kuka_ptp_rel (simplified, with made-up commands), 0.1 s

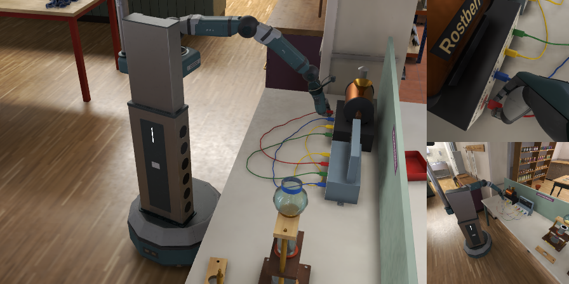R joints 69 79 53 27 115, 350 -680 825, 70 -29 -65, -71 -16 -68, 4, tips 7 33 123, 16 59 125, 6 45 63. Torso joints 732. Base. Camera -1663 -1220 1970, 72 43 -54, 50 -87 -2

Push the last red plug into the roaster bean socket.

PTP_REL {A1 -0.01, A2 -0.61, A3 1.52, A4 -0.92, A5 0.01}
GRIP(8.6)
SET_thumb({thumb_x -0.4, thumb_y -2.0, thumb_z 0.1})
SET_index({index_x -0.4, index_y 1.7, index_z 0.0})
